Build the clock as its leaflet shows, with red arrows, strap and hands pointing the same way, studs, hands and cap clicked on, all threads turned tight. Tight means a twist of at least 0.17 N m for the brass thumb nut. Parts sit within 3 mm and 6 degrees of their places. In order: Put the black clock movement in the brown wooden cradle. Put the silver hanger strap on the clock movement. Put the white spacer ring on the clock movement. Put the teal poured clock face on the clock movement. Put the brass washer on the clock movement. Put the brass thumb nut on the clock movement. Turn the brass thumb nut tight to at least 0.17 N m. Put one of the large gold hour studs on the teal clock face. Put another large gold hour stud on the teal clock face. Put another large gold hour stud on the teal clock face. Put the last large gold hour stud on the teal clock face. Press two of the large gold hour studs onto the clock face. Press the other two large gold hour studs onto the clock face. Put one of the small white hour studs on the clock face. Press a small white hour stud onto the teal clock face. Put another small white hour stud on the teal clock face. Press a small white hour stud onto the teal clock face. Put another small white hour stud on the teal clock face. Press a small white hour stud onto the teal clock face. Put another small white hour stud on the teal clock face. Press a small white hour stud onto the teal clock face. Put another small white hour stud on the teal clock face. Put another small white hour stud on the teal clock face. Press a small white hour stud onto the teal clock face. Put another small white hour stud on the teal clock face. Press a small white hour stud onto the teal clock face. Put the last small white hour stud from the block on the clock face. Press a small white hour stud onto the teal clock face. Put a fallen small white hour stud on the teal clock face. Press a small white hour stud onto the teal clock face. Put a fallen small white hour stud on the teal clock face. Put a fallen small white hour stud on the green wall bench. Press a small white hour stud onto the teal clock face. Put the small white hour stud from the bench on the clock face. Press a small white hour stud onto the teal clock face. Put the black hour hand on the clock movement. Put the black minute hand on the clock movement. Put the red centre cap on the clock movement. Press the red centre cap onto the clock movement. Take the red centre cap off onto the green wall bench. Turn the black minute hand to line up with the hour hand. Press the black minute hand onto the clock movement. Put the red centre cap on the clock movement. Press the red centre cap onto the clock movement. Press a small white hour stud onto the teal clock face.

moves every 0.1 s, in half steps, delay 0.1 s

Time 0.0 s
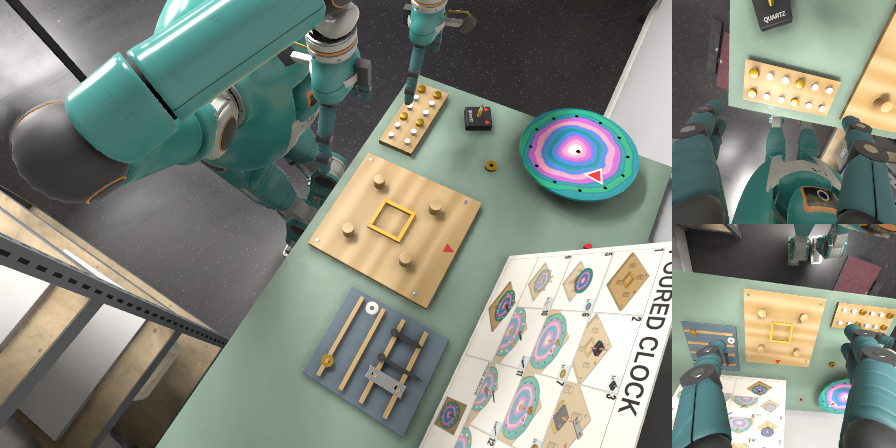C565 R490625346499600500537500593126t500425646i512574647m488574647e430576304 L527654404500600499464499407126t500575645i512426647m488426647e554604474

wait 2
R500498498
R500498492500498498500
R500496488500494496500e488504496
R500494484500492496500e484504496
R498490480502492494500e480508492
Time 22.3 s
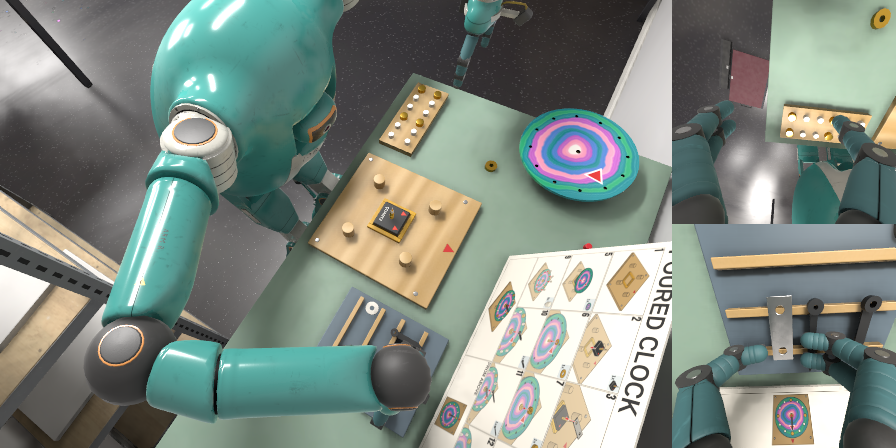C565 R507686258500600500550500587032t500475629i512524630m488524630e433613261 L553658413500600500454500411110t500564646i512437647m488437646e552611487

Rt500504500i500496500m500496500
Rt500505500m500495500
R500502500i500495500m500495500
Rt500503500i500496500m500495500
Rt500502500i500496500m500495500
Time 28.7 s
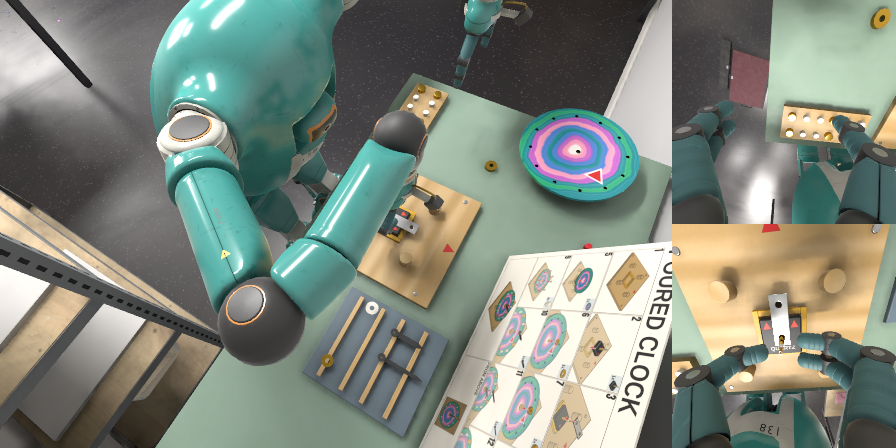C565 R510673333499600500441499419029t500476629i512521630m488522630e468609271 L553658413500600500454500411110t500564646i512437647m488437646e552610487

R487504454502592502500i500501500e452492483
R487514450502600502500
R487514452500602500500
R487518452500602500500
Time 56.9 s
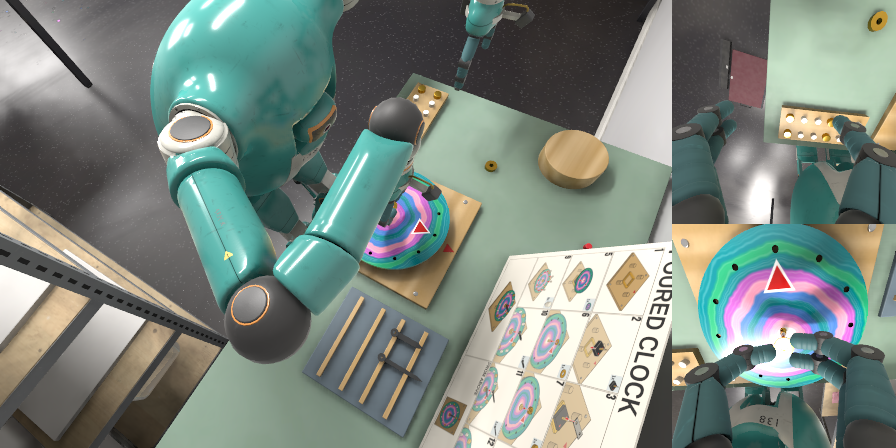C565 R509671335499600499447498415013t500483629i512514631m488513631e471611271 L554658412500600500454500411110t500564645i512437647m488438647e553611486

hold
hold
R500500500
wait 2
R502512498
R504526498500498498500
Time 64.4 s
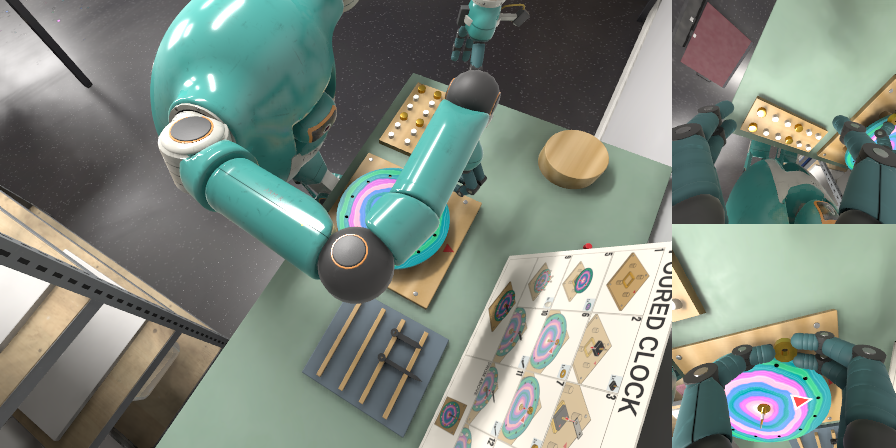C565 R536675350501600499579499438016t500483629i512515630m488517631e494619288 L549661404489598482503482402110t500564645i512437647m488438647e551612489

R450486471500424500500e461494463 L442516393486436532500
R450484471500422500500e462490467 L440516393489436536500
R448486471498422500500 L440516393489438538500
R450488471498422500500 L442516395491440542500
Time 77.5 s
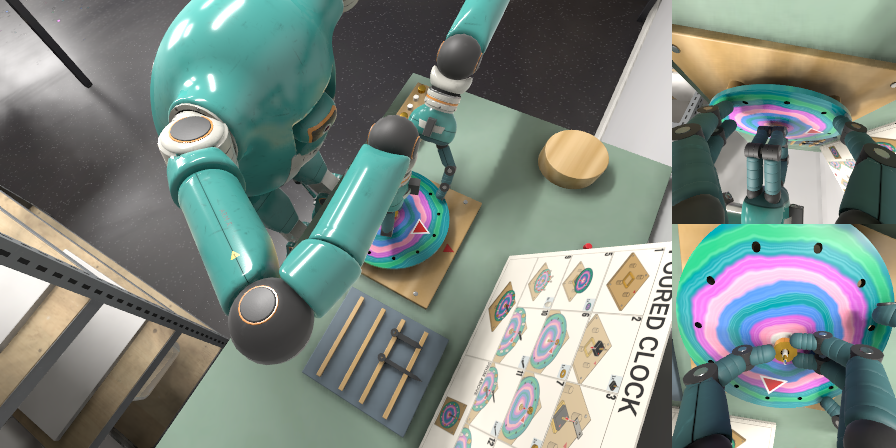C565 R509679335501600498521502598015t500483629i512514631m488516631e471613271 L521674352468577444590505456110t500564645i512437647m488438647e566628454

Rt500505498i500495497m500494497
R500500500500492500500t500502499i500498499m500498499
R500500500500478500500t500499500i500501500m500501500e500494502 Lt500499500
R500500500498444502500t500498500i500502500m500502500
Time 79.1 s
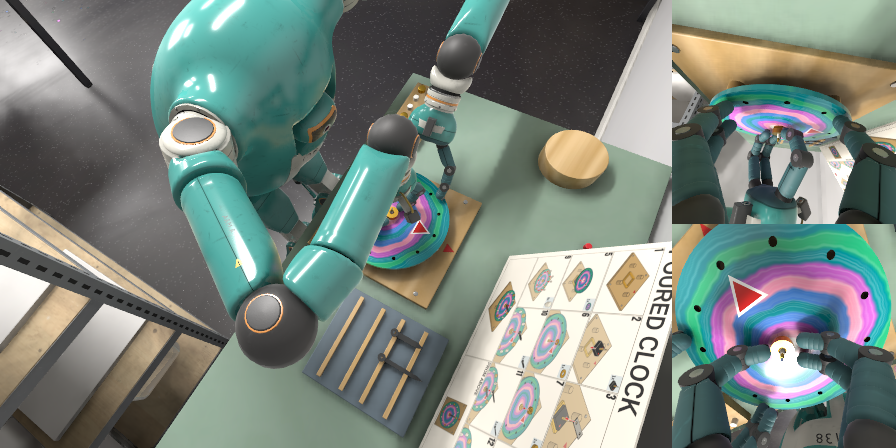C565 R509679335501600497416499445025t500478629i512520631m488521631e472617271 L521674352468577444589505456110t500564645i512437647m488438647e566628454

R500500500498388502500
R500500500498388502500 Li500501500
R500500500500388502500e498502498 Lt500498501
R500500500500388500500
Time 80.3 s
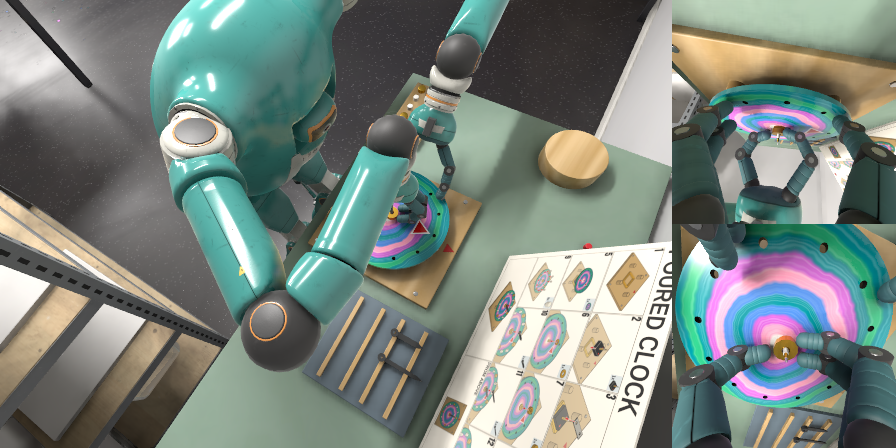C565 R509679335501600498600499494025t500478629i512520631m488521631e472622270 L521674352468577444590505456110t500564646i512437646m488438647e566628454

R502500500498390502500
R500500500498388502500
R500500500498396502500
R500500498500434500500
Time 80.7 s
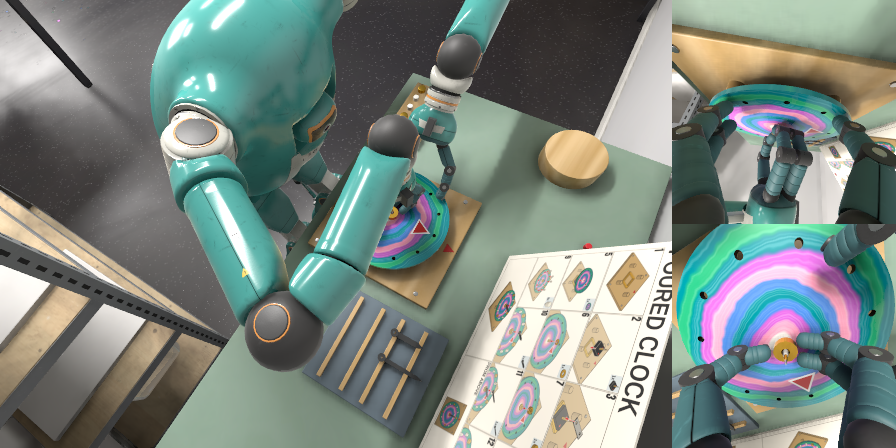C565 R509679335500600497573501569025t500478629i512520631m488521631e473623270 L521674352468577444590505456110t500564646i512437647m488438647e566628454

R502500500500476500500
R500500500500496500500 Li500501500
hold
R500500500500502500500t500504500i500495499m500495499
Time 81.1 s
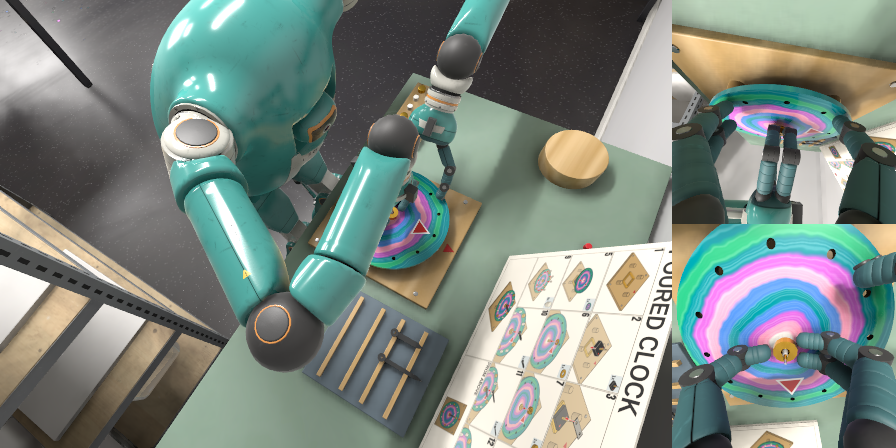C565 R509679335501600498557502582025t500478629i512520631m488521631e473624270 L521674352468577444590505456110t500564646i512437647m488438647e566628454

R500500500500508500500t500505500i500494499
R502500500500522500500m500495500e500492500
R500500500502556500500t500503500i500495500m500501500
R500500500502592498500t500498500i500500501m500499500
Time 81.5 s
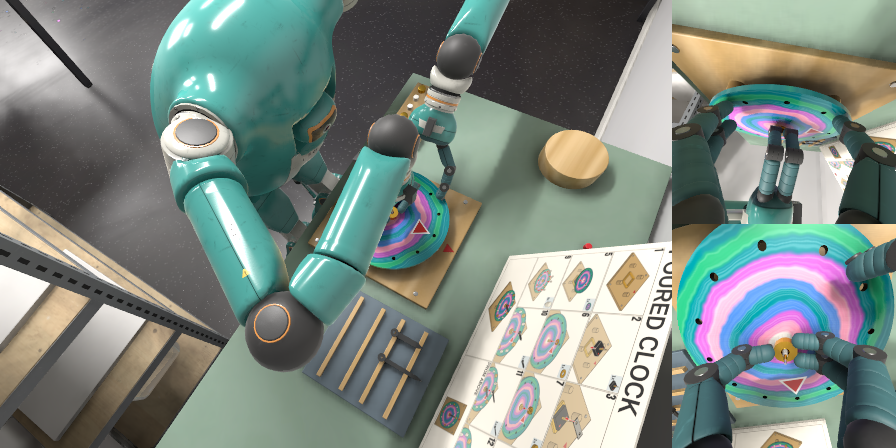C565 R509679335501600498568501574017t500482629i512515630m488517631e473623270 L521674352468577444590505456110t500564646i512437647m488438647e566628454

R500502498500608498500t500501498i500498499m500497498
R502502498502610500500t500504497i500496497m500493497e498490500
R502502498502612500500t500506497i500495497m500493497
R500500498502614500500t500507497i500494497
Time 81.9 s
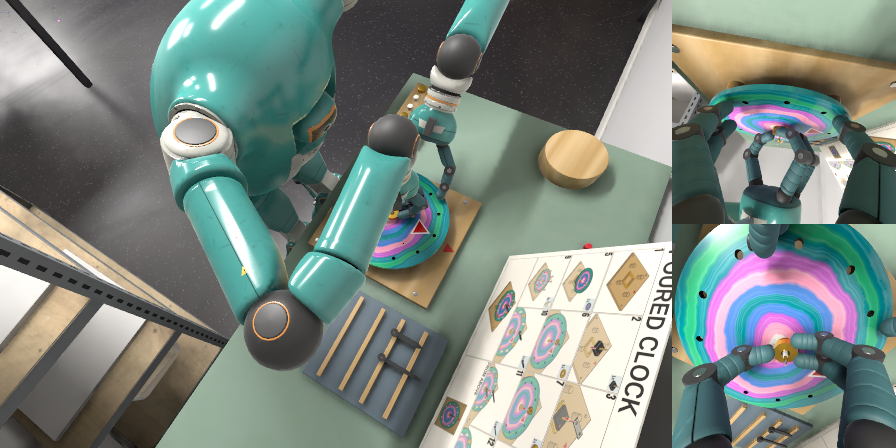C565 R509679335501600498600499504016t500482628i512514630m488517630e473622270 L521674352468577444590505456110t500564646i512437647m488438647e566628454

R498500498502614498500t500506497
R498502496502610498500e496492500
R498502496502612500500
R498502496502612500500
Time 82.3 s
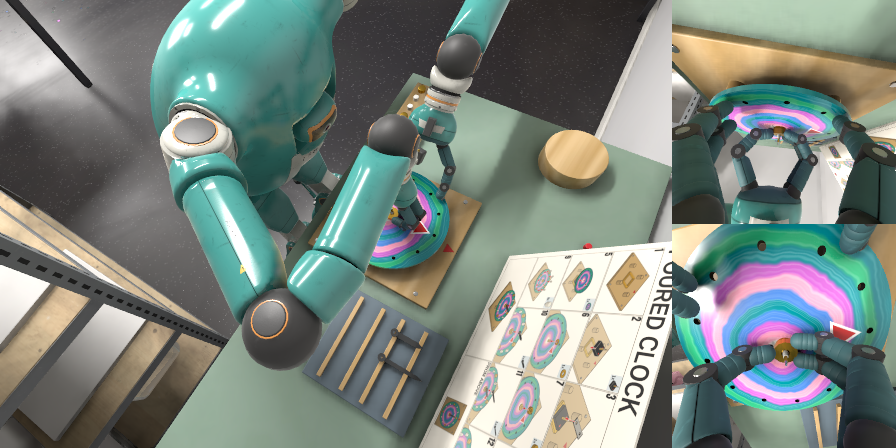C565 R510679335501600498570498429015t500483628i512514630m488517630e472621271 L521674352468576444590505456110t500564646i512437647m488438647e566628454

R496502496502612500500e496488500
R496502498502612500500 Li500501500
R496502498502612500500 Lt500499500
R496502498502610500500
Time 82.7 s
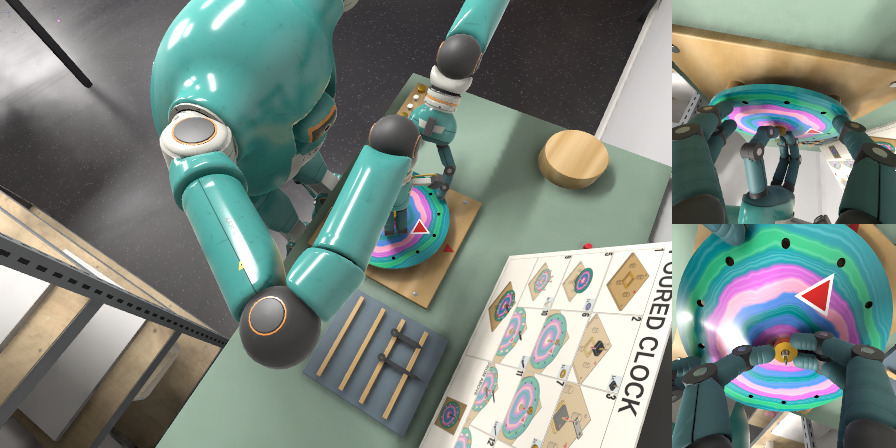C565 R510679335501600498495498400015t500483628i512514630m488517630e472619271 L521674352468577444590505456110t500564646i512437647m488438647e566628454

R496500498502612500500e498490502
R494500498502610500500
R496502500502612500500
R496502500502612500500e498492500
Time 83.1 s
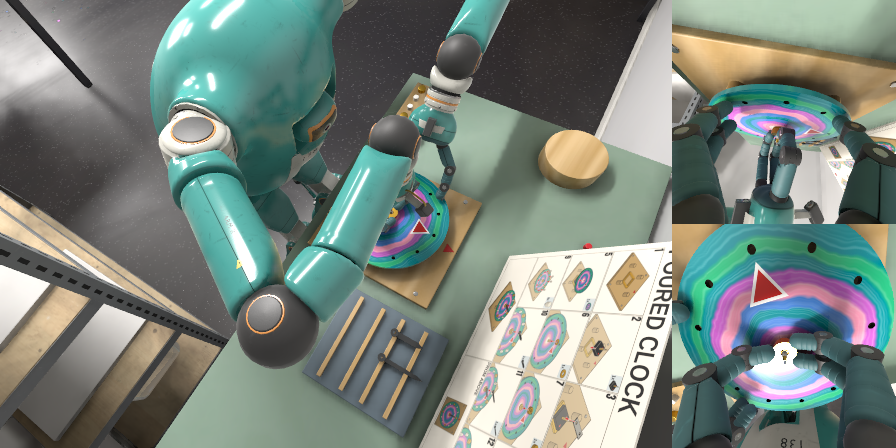C565 R510679335501600498423499436015t500482628i512514630m488516630e472618271 L521674352468577444589505456110t500564645i512437646m488438647e566628454

R496500500502610498500
R496500500502612498500
R498502500502612500500e500492502
R498502500502612500500 Li500502501
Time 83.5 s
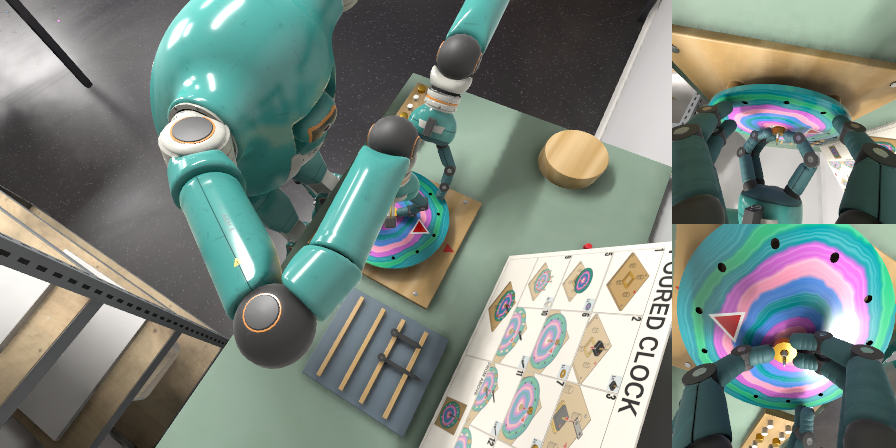C565 R509679335501600498401501514015t500482628i512514630m488516630e471616271 L521674352468577444589505456110t500564645i512437646m488438647e566628454

R498500502502612500500
R500500502502612500500e500488502
R500502500502612498500
R500500500500612498500
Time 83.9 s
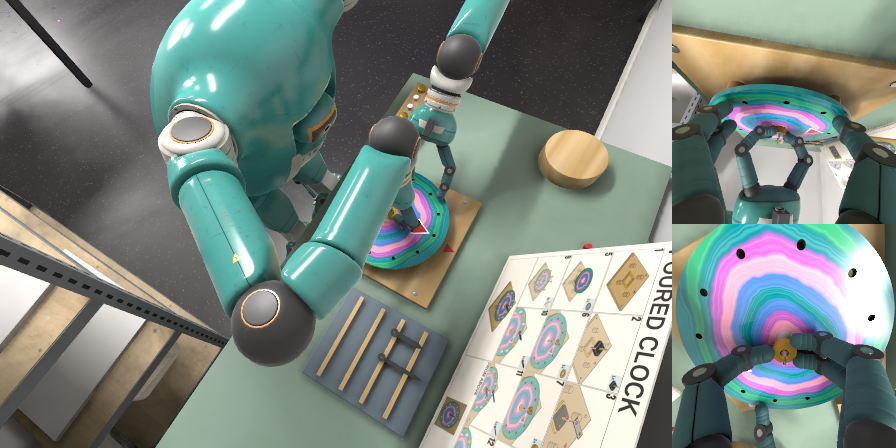C565 R509680335500600498444502583015t500482628i512514630m488516630e471614271 L521674352468577444589505456110t500564645i512437647m488438647e566628454

R500500500500612500500
R500500500502602500500e500490502
R500500500502566498500
hold
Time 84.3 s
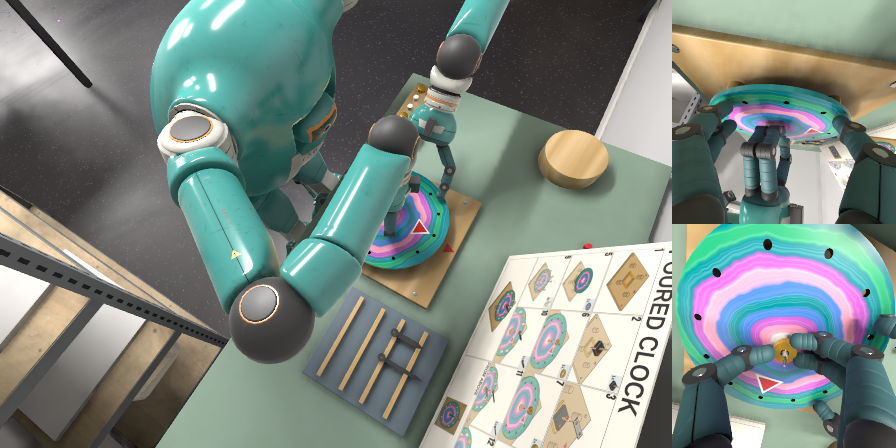C565 R509680335501600498516502599015t500482628i512514630m488516630e471613271 L521674352468577444590505456110t500564645i512437647m488438647e566628454

hold
Lt500499501
Rt500505498i500496498m500496498 Li500502500
R500500498500492500500t500502499i500499499m500498499
R500500498498478502500t500499500i500501500m500501500 Li500502500
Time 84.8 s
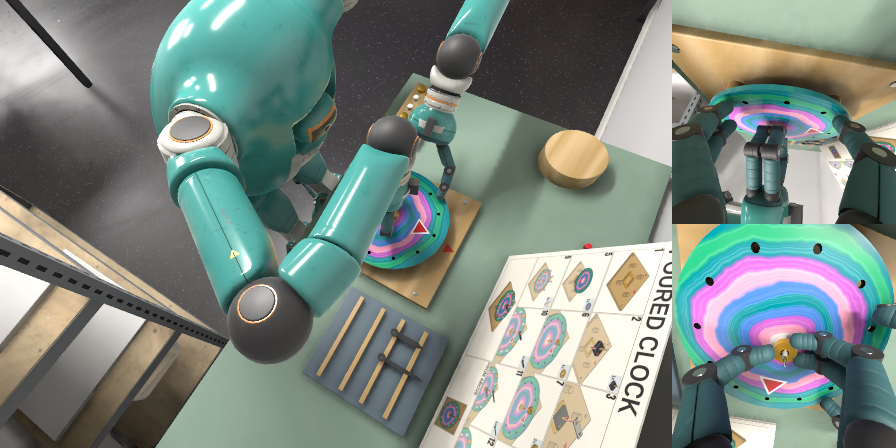C565 R509680335501600498520502598016t500482628i512514630m488516630e471612271 L521674352468577444590505456110t500564646i512437647m488438647e566628454

R502500500498444502500t500498500i500502500m500502500
R502500500498410502500t500496500i500503500m500503500
R500502500500392500500i500503500m500503500e498506498 Lt500499500
R500502500500390500500i500504500
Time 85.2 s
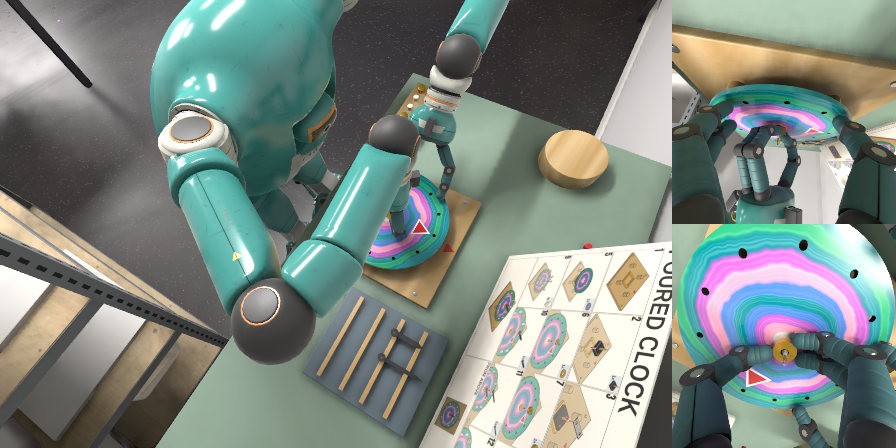C565 R509679335500600497472503596021t500479629i512516631m488519631e472614271 L521674352468577444590505456110t500564646i512437646m488438647e566628454

R500500500498388500500
R500500500498388502500t500500501i500503500 Li500502501
R500500500498388502500e502504500
R502500500498388500500i500501500
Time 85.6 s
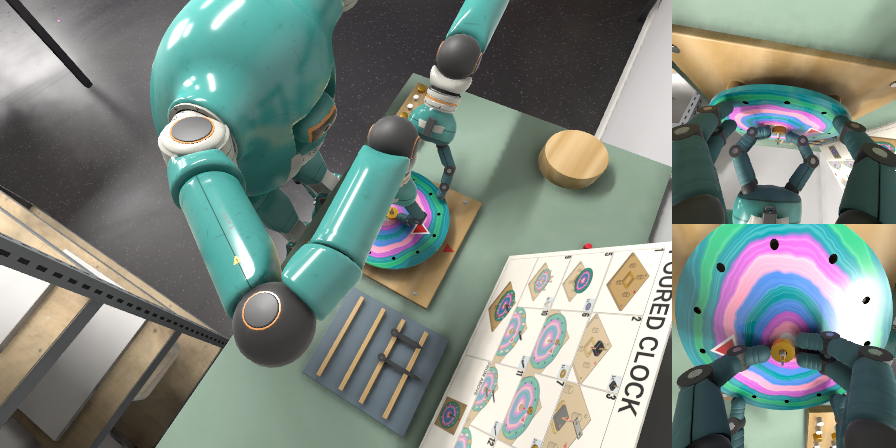C565 R509680335500600498410501543025t500478629i512520631m488520631e471615271 L521674352468577444590505456110t500564646i512437646m488438647e566628454

R502500500498388500500
R500500500498390502500
R500500500498390502500e500504498
R500502500498388502500
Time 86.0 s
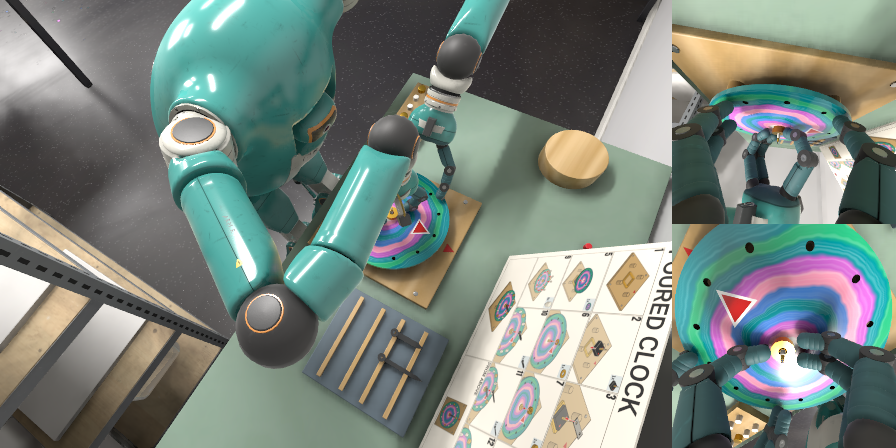C565 R509679335500600497407500463025t500478629i512520631m488520631e472617271 L521674352468577444590505456110t500564646i512437647m488438647e566628454

R500500500498388500500
R500500500500388500500e496506496 Lt500498500
R500500498498388502500 Li500501500
R500502498498390502500
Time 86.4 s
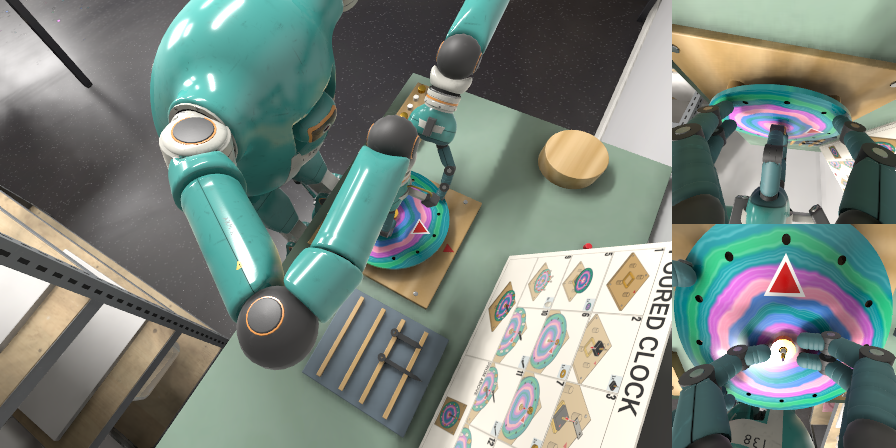C565 R509679335501600498465498406025t500478629i512520631m488520631e472618271 L521674352468577444590505456110t500564645i512437647m488438647e566628454

R500502500498390502500e502508500
R500500500498388500500
R502498500498388500500 Li500502501
R502500500498388502500e502506500
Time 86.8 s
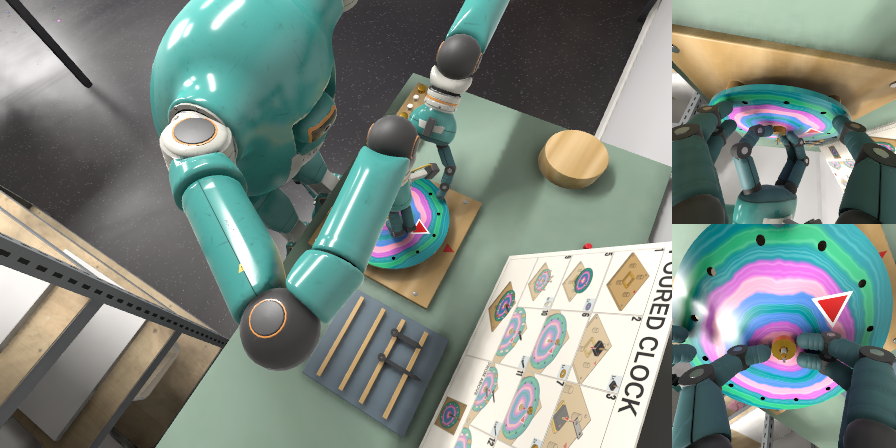C565 R509680335501600497546497411025t500478629i512520631m488520631e472620270 L521674352468577444590505456110t500564645i512437646m488438647e566628454

R500502500498390502500 Lt500499501
R500500500498388502500e502502502
R500500500498388502500
R500500500498390502500
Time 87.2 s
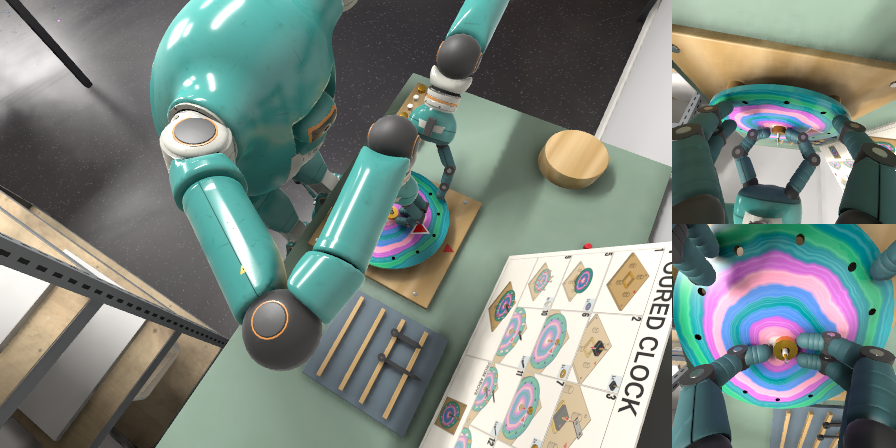C565 R509679335501600497597499474025t500478629i512520631m488520631e472621270 L521674352468577444590505456110t500564646i512437647m488438647e566628454

R500502500500390502500
R502500500500388502500e500502500
R502500498498390500500 Li500502500
R500500498498396500500
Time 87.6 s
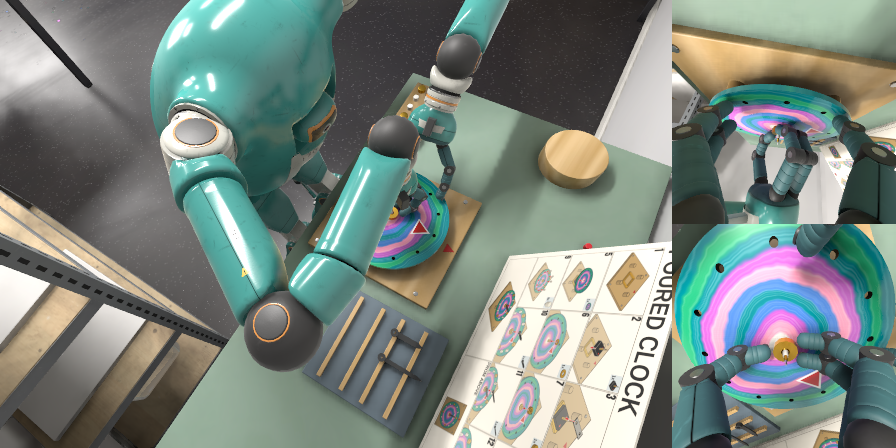C565 R509680335500600498584501553025t500478629i512520631m488520631e472623270 L521674352468577444590505456110t500564646i512437647m488438647e566628454

R500500500500434502500 Lt500499500
hold
hold
hold
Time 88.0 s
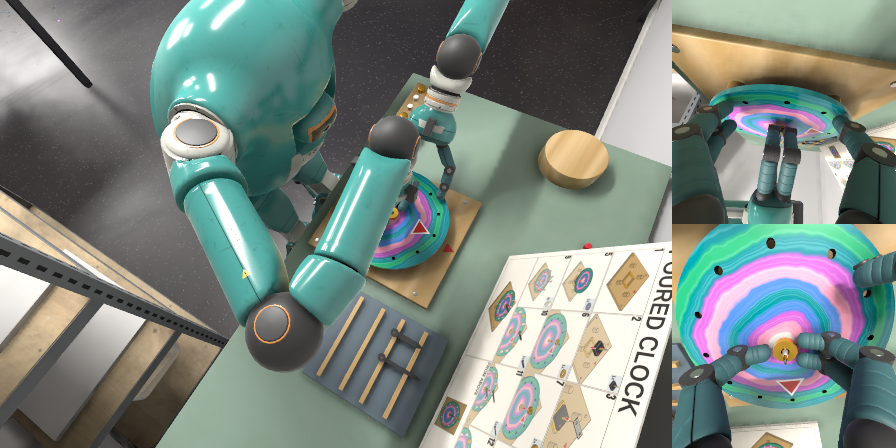C565 R509679335500600498557501582025t500478629i512520631m488520631e472624270 L521674352468577444590505456110t500564646i512437646m488438647e566628454

R500500500500508500500t500505500i500495500m500495500
R500500500500522498500
R500502500500556498500t500505500i500495500m500495500
R500502498500592500500t500499500i500495500m500500499e498490498
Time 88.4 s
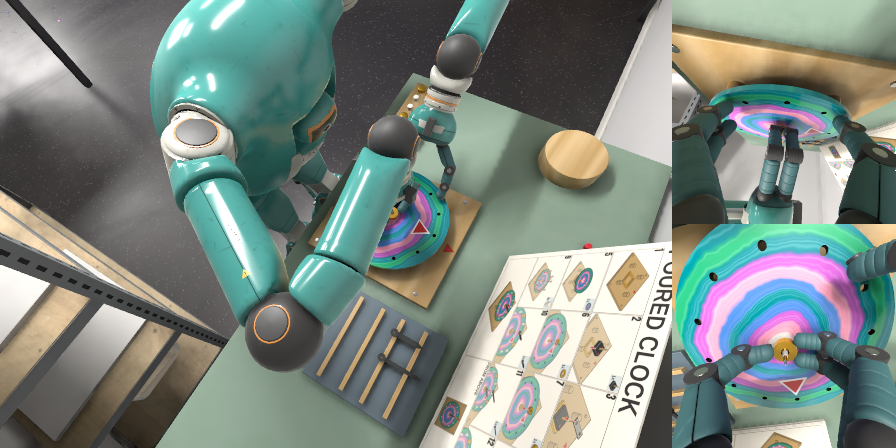C565 R509680335501600498568501574018t500482630i512517631m488517631e472624270 L521674352468577444590505456110t500564645i512437646m488438647e566628454

R500500500502608500500i500499500m500499500
R502500500502612498500t500501498i500498498m500497498
R500502498502612498500t500506496i500496497m500494497
R500500498502612498500t500508496i500494497m500492497e496490498
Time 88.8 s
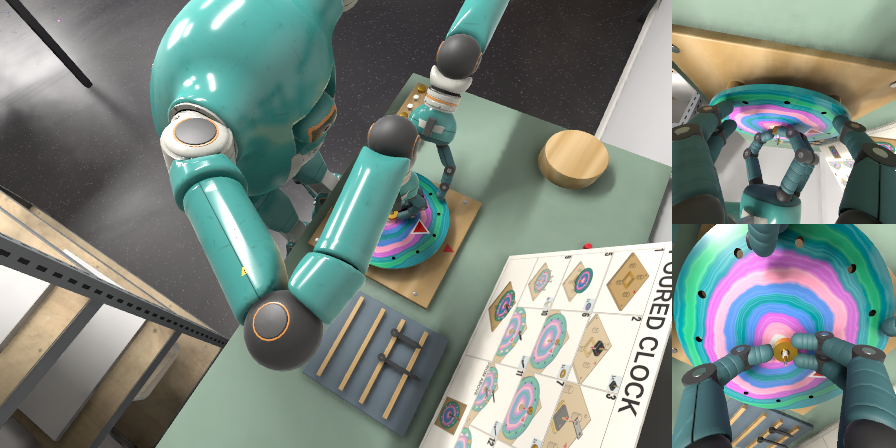C565 R509680335501600497600499504017t500481629i512515630m488516630e473622270 L521674352468577444590505456110t500564645i512437646m488438647e566628454

R500500498502612500500m500493497
R500500498502612500500t500507497i500494497m500492497
R500500498502612500500i500493497e498490500
R500500498502612498500
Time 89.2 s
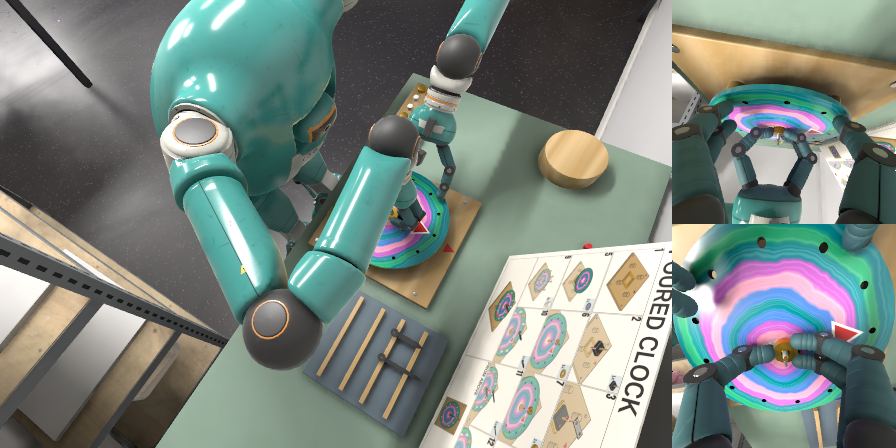C565 R509680335500600498570498429014t500483628i512514630m488515630e472621271 L521674352468577444590505456110t500564645i512437646m488438647e566628454

R498500498502612498500 Li500502501
R498500498502612498500
R498500498502612500500e498488502
R498500498502612500500
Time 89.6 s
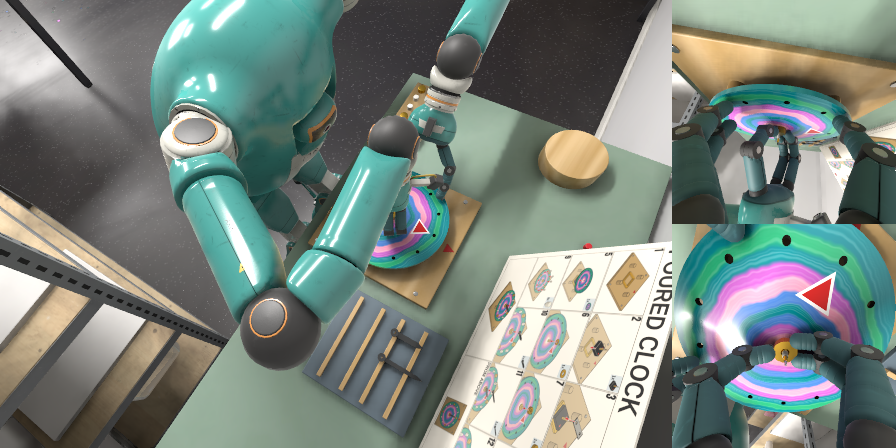C565 R509680335501600498495498400014t500483629i512514630m488514630e472620270 L521674352468577444590505456110t500564645i512437647m488438647e566628454

R498500498500612500500
R498500498500612500500
R498500498502612498500e496488500
R498500498502612498500
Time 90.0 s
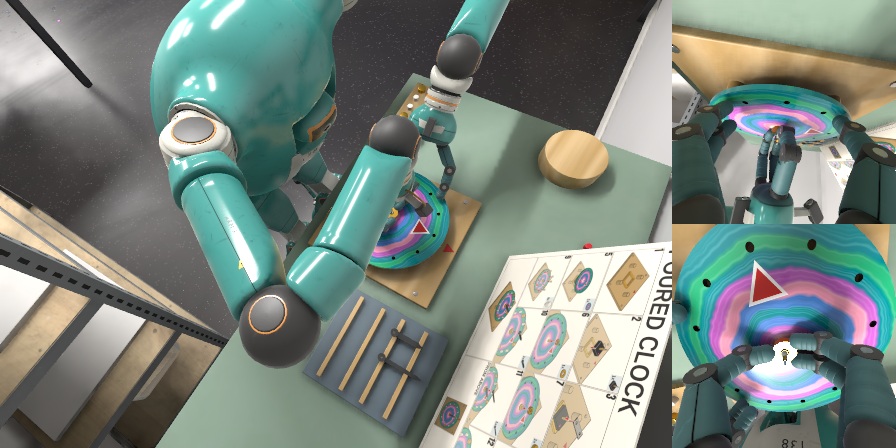C565 R510680335501600498422499437014t500483629i512513630m488514630e472618271 L521674352468577444589505456110t500564645i512437647m488438647e566628454

R496500498502612500500
R498500500502612500500
R498500500502612500500e498490500
R498500500502612500500
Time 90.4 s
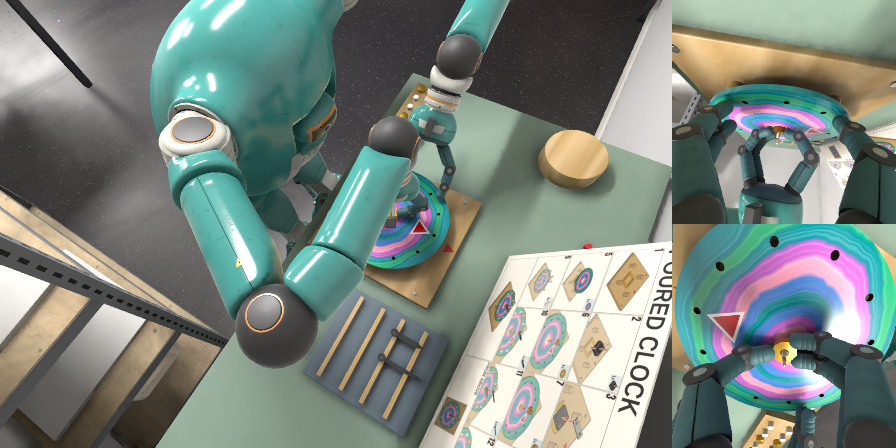C565 R509680335501600498401501514014t500482629i512513630m488514630e472617271 L521674352468577444589505456110t500564645i512437647m488438647e566628454

R498500500502612500500
R498500500502610500500e498486502
R498498500500610498500
R498498500500612498500 Li500502500
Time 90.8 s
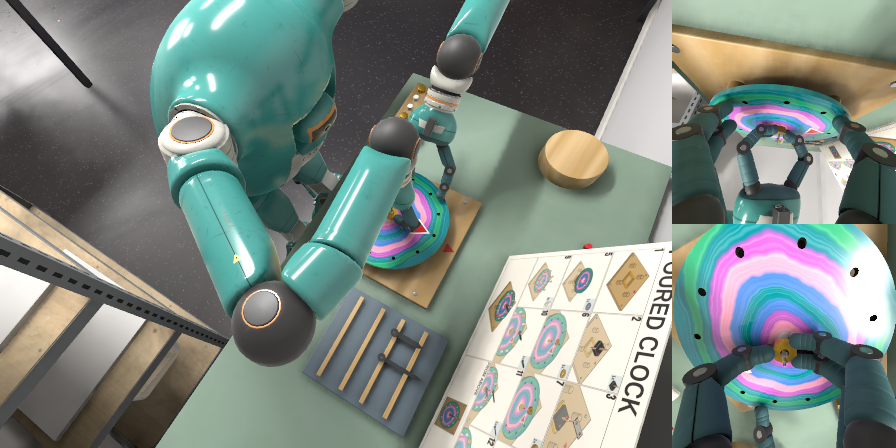C565 R509680335500600498444502583014t500482629i512513630m488514630e471615271 L521674352468577444590505456110t500564645i512437647m488438647e566628454

R500500500502612500500
R500500500502604500500
R500500500502566498500
R500498500500524498500t500506497i500496497m500495497
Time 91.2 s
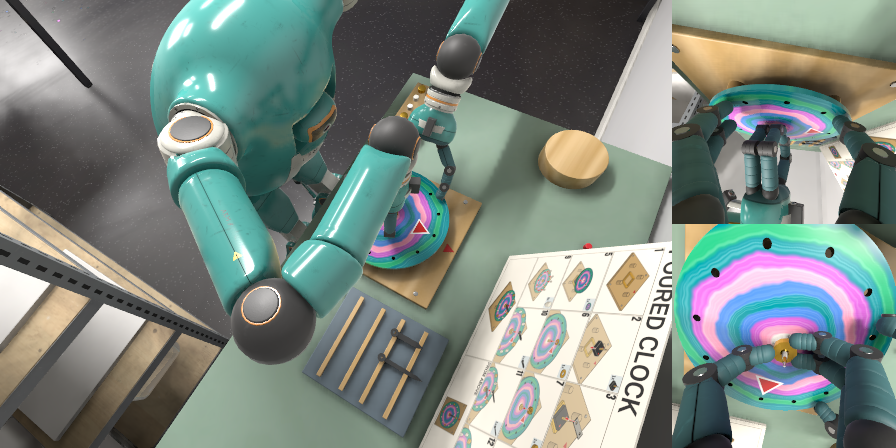C565 R509680335500600497517503598014t500482629i512513630m488514630e472613271 L521674352468577444590505456110t500564645i512437646m488438647e566628454

R500498500500504500500t500505498i500497498m500496498
hold
Rt500504499m500497499
R500500500500492500500t500501499i500499499m500499499 Lt500500501
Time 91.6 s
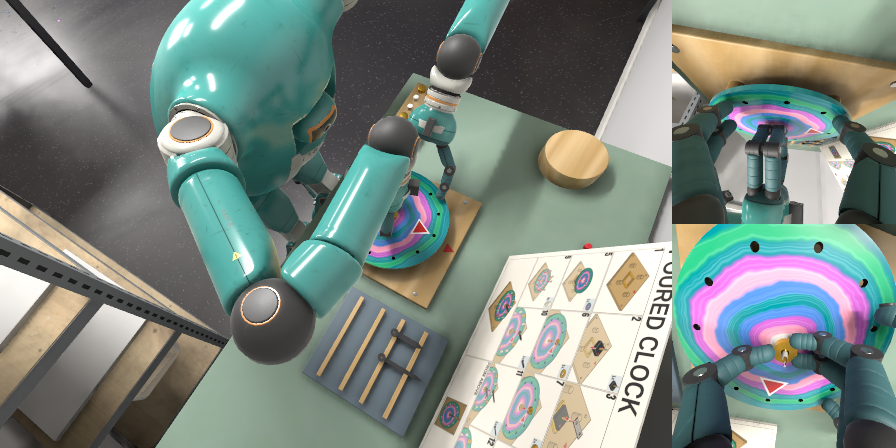C565 R509680335501600497522502598014t500482629i512513630m488515630e471613271 L521674352468577444590505456110t500564645i512437646m488438647e566628454

R500500500500478500500t500499500i500501500m500501500e498492500
R500500500500442500500t500498500i500502500m500502500 Li500502501
R500500500498408502500t500497500i500503500m500503500
R500500500498392502500t500496500i500504500m500504500
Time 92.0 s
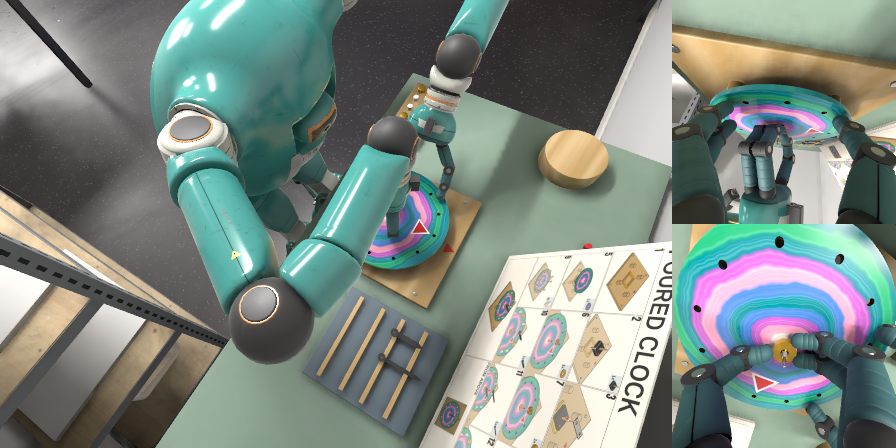C565 R509680335501600498491502600018t500480629i512515630m488516631e471613271 L520674352468577444590505456110t500564646i512437647m488438647e566628454

R500500500498388502500 Lt500499500
R500500498498390500500e498504498
R500500500498390500500t500501500i500502500
R502500500498388502500t500501500i500502500m500501500
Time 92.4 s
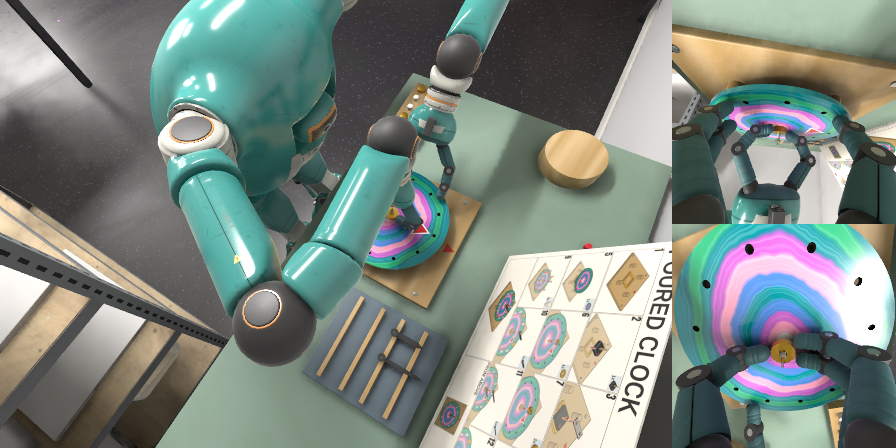C565 R509680335501600497421502562025t500477629i512518631m488519631e472615271 L521674352468577444590505456110t500564646i512437647m488438647e566628454

R502502500498388502500
R500500500500388502500e498502498
R498500500498388502500 Lt500500499i500501500
R500500498498388500500
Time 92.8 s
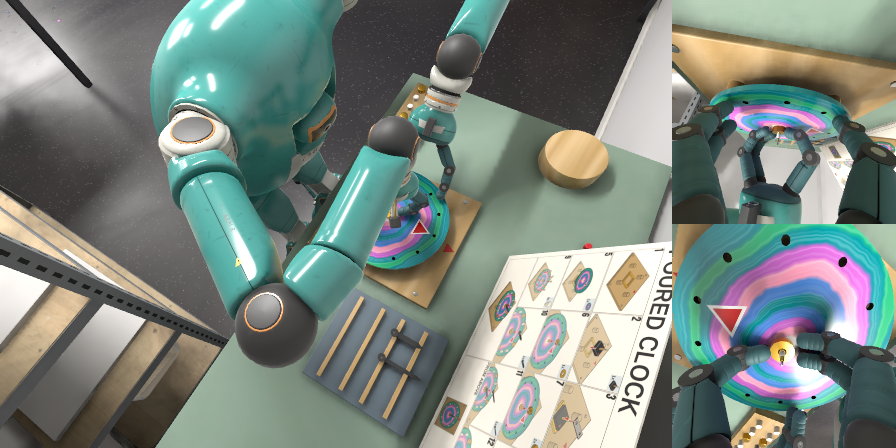C565 R509680335500600498401500483025t500478629i512520631m488520631e472616271 L521674352468577444590505456110t500564646i512437647m488438647e566628454

R502500500498388500500
R500500500498390502500e500504498
R500500500498388502500
R500500498498388502500 Lt500499501
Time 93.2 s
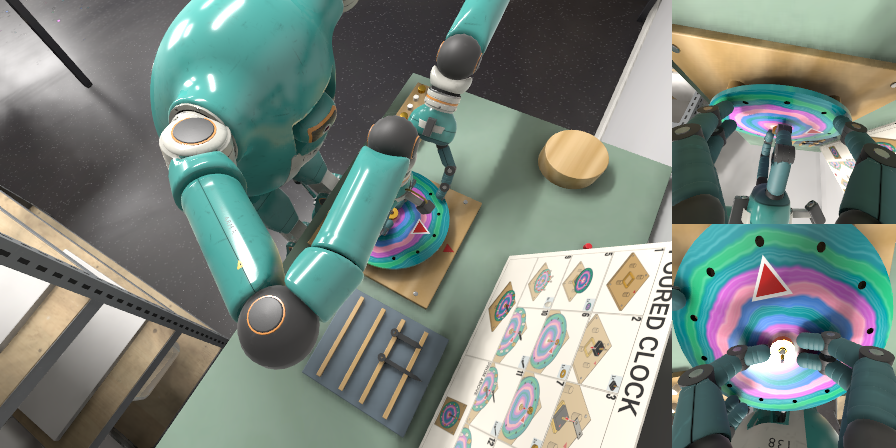C565 R509680335501600497446498416025t500478629i512520631m488520631e472618271 L521674352468577444590505456110t500565645i512437647m488438647e566628454

R500502500498388502500e500504498
R502500500498390502500
R502500500500388500500
R500502500500388502500
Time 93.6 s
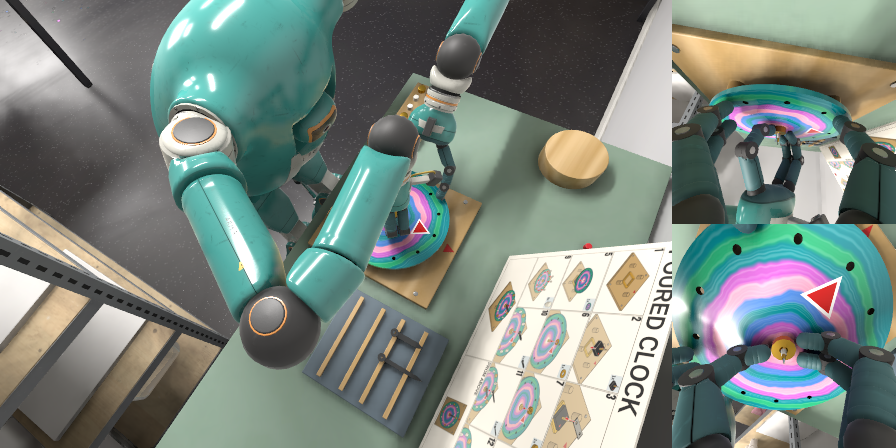C565 R509680335500600497526497403025t500478629i512520631m488520631e472619271 L521674352468577444590505456110t500564645i512437647m488438647e566628454

R500500498498388502500e502504502
R500500500498388500500
R500500500498388500500
R500502500498388502500
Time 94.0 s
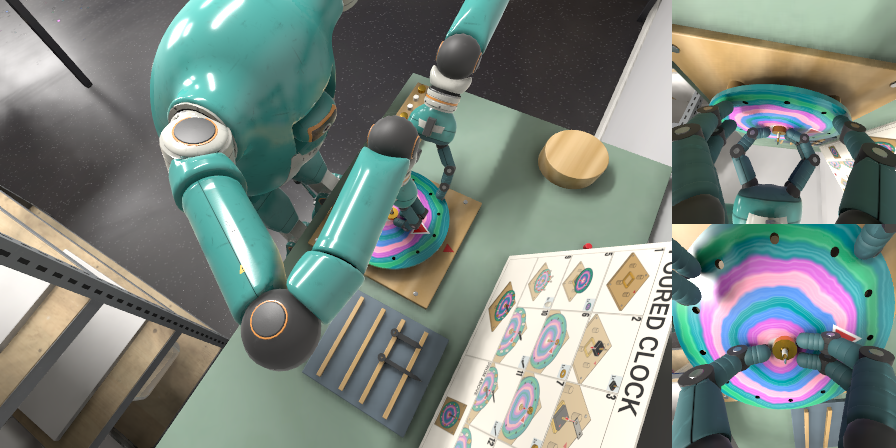C565 R509680335501600498589498454025t500478629i512520631m488520631e472621270 L521674352468577444590505456110t500564645i512437647m488438647e566628454

R502500500498388502500e502504500
R502500500498388502500
R500500500498388502500
R500500500500388502500e498504498
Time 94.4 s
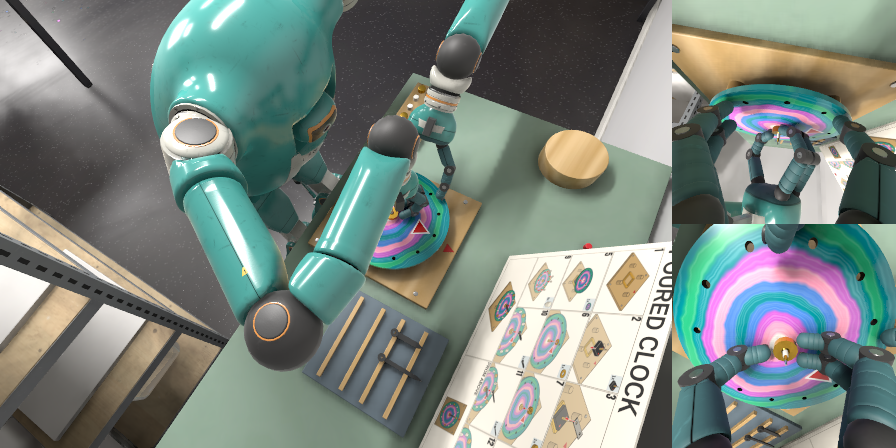C565 R509680335501600497594500535025t500478629i512520631m488520631e473623270 L521674352468577444590505456110t500564646i512437647m488438647e566628454

R500500498500396502500
R502500498498436500500 Li500501501
R502502500500476500500
R500500500500496500500
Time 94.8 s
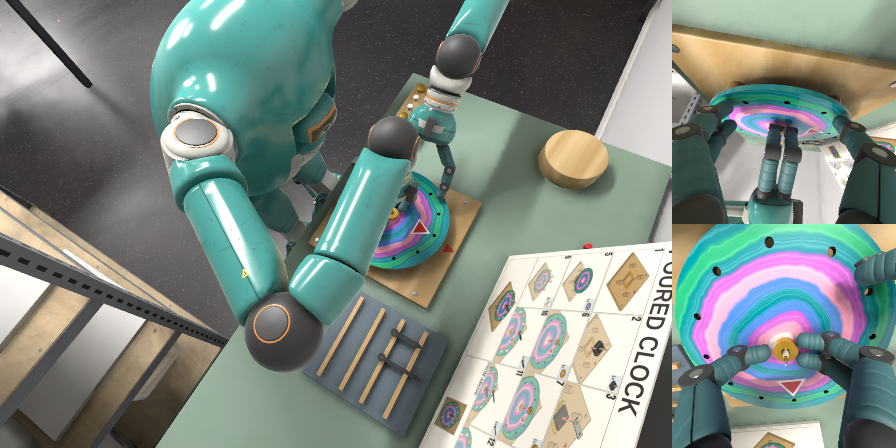C565 R509680335501600497557502582025t500478629i512520631m488520631e472624270 L521674352468577444590505456110t500564646i512437647m488438647e566628454

Lt500499500
Rt500505500i500496500m500496500
R500500500500508500500i500495500m500495500 L500508500
R500500500500522500500t500505500i500495500m500495500 Li500501500
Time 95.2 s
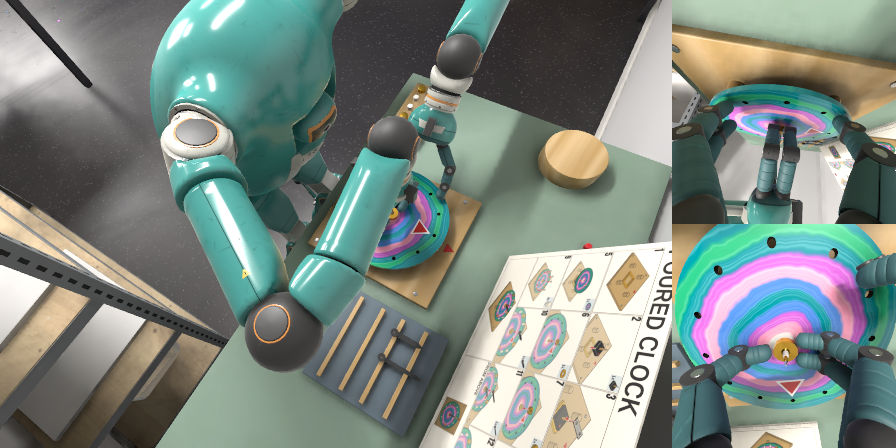C565 R509680335501600498558502582021t500480629i512519631m488519631e472624270 L521674352468577444590505456110t500564645i512437647m488438647e566628454

R500500500500556500500t500503500i500495500m500499500
R500502500502590500500t500498500i500495500e500492502
R500502500502606498500t500500499i500498499m500497499 L498508500i500501500
R502502498502610498500t500505496i500496497m500493496
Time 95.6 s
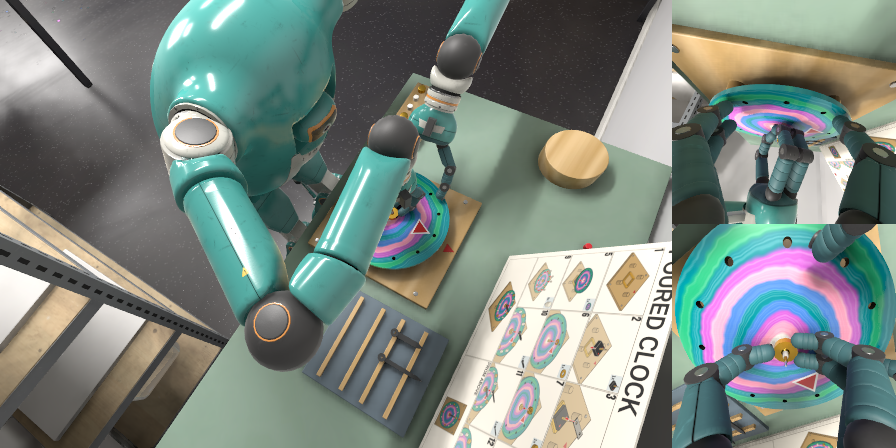C565 R509680335500600498589501545017t500481630i512514631m488517631e473623270 L521674352468577444590505456110t500564645i512437647m488438647e566628454

R500502498502608498500t500510494i500494496m500490495
R500500496502610500500t500511494i500492495m500489494e496490498
R500500496502610500500t500511495i500491496m500489495 Lt500499501
R498500496500610500500
